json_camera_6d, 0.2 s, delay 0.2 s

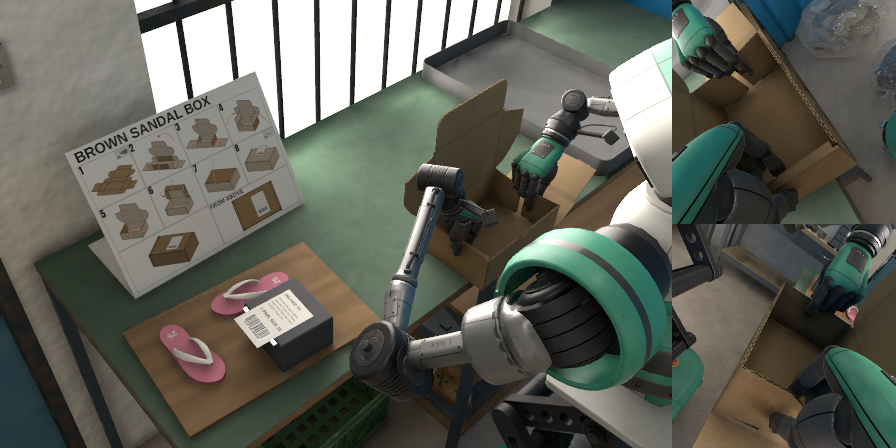R 412 -41 1506, -8 85 52, -75 30 -59, 0, tips 16 42 123, 16 54 125, 6 45 63, -10 43 56, -22 42 50. L 237 50 1381, -13 79 61, -72 35 -60, 0, tips 16 -43 122, 16 -61 124, 6 -44 63, -10 -42 56, -22 -41 51. Base. Camera 1867, 1 -73 -69
{"right": {"position": [0.412, -0.041, 1.506], "rotation": [0.658, 0.438, -0.612, -0.749, 0.296, -0.593], "gripper": 0.000, "thumb": [0.016, 0.042, 0.123], "index": [0.016, 0.054, 0.125], "middle": [0.006, 0.045, 0.063], "ring": [-0.010, 0.043, 0.056], "little": [-0.022, 0.042, 0.050]}, "left": {"position": [0.237, 0.050, 1.381], "rotation": [0.684, 0.511, -0.521, -0.719, 0.349, -0.601], "gripper": 0.000, "thumb": [0.016, -0.043, 0.122], "index": [0.016, -0.061, 0.124], "middle": [0.006, -0.044, 0.063], "ring": [-0.010, -0.042, 0.056], "little": [-0.022, -0.041, 0.051]}, "base": [0.000, 0.000, 0.000]}

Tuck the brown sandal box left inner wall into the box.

{"right": {"position": [0.413, -0.050, 1.502], "rotation": [0.658, 0.436, -0.614, -0.749, 0.296, -0.592], "gripper": 0.000, "thumb": [0.016, 0.039, 0.123], "index": [0.016, 0.057, 0.125], "middle": [0.006, 0.045, 0.062], "ring": [-0.010, 0.043, 0.055], "little": [-0.022, 0.042, 0.051]}, "left": {"position": [0.240, 0.059, 1.388], "rotation": [0.687, 0.507, -0.521, -0.726, 0.447, -0.522], "gripper": 0.000, "thumb": [0.019, -0.064, 0.111], "index": [0.020, -0.039, 0.115], "middle": [0.006, -0.045, 0.063], "ring": [-0.010, -0.042, 0.056], "little": [-0.021, -0.041, 0.051]}, "base": [0.000, 0.000, 0.000]}
